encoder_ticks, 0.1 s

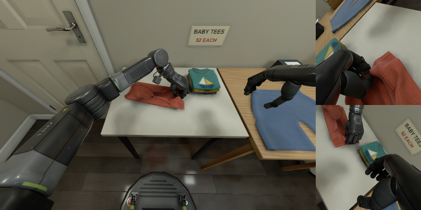R joints 83 88 -46 126 -81 75 -170, 401 -321 964, 0 0 -100, 87 50 0, 49, tips 15 15 124, 21 79 125, 4 79 125, -13 79 122, -27 82 109. L joints 85 4 -70 58 98 -73 -54, 552 -99 794, -1 -3 -100, 20 98 -4, 0, tips 17 -48 117, 21 -61 123, 4 -61 122, -13 -64 122, -27 -66 109. Torso joints 168. Base. Camera 167 -1 1238, 59 1 -81, 1 -100 0
2991,3051,1530,3478,1129,2903,112,49,15,15,124,21,79,125,4,79,125,-13,79,122,-27,82,109,3015,2095,1256,2713,3159,1214,1430,0,17,-48,117,21,-61,123,4,-61,122,-13,-64,122,-27,-66,109,168,0,0,2048

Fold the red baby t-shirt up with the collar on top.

2991,3050,1530,3478,1129,2903,112,49,15,15,124,21,79,125,4,79,125,-13,79,122,-27,82,109,3014,2099,1257,2715,3159,1212,1428,0,16,-46,120,21,-56,122,4,-60,123,-13,-60,122,-27,-62,109,168,0,0,2048
